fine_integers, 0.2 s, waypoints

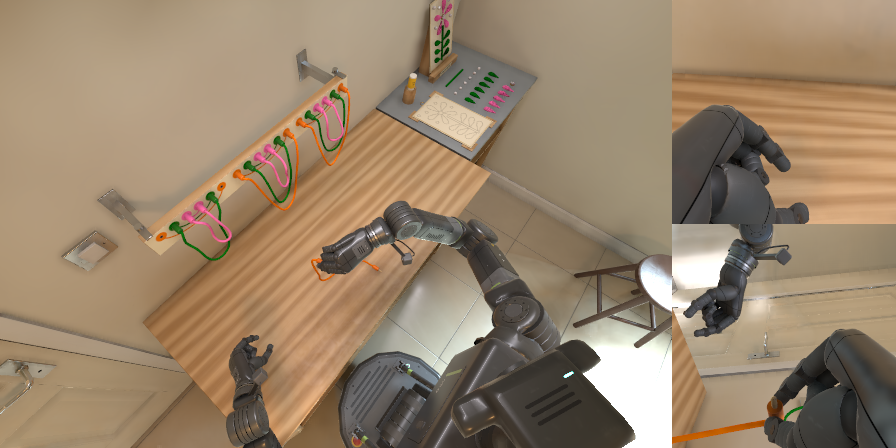R 445 -96 327, 69 38 -62, -20 92 34, 2, tips 14 34 124, 16 58 126, 7 45 64, -10 43 57, -22 41 52. L 470 146 162, 13 -69 -71, -98 -18 0, 18, tips 15 -24 125, 15 -70 126, 7 -43 74, -10 -40 66, -21 -39 60. Base. Camera 208 109 1100, 32 -35 -88, -77 -64 -2
44500,-9570,32661,-671,22876,5036,242,1401,3360,12411,1576,5752,12595,683,4453,6395,-977,4292,5652,-2160,4129,5186,47044,14582,16166,19387,-16213,8025,1755,1462,-2396,12458,1484,-6999,12583,666,-4303,7418,-1006,-4021,6609,-2111,-3891,6008,0,0,0

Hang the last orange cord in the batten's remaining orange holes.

45138,-6543,37486,-188,22840,5544,0,1505,4279,12135,1712,4788,12315,681,4448,6375,-986,4316,5631,-2133,4076,5254,47170,13875,15071,19391,-16212,8030,1737,1470,-2399,12457,1465,-7019,12572,656,-4337,7345,-1011,-4035,6532,-2083,-3880,6005,-7,2,-1
